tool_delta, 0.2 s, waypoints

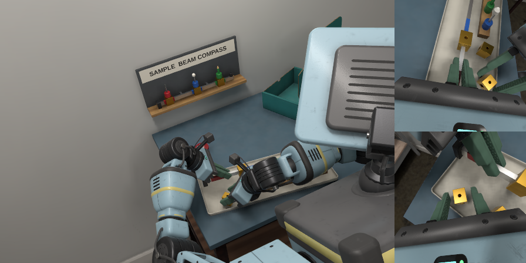R -50 861 743, -59 73 34, 50 0 87, 44. L -49 842 820, 66 73 15, 22 1 -98, 7. Base. Camera 898, -11 62 78, 99 17 0

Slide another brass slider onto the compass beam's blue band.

R500500500500501499457 L501500500500501500493 B500500500
